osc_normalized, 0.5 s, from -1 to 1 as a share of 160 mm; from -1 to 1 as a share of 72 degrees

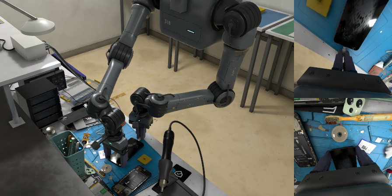R 488 72 17, 0 0 -100, 23 -97 0, 75. L 319 27 17, 0 0 -100, 44 -90 0, 9. Base. Camera 946 801 910, -53 -63 -57, -76 64 1

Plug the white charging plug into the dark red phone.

[0.003, 0.000, 0.002, 0.000, 0.000, 0.000, -0.40, 0.008, -0.005, -0.012, 0.000, 0.000, 0.000, 1.00, 0.000, 0.000, 0.000]
